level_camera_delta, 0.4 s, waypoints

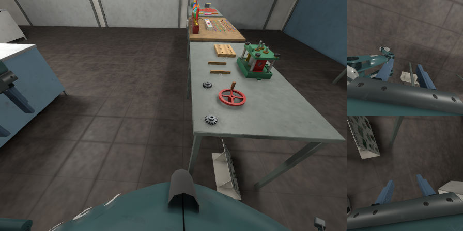R 520 695 9, 49 83 25, 87 -47 -15, 60. L -367 226 208, -1 100 0, 3 0 100, 60. Base. Head 3 46. Camera 1303, 0 72 70, 100 0 0

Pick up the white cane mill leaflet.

R500500500 L500500500500500500500 B599560528
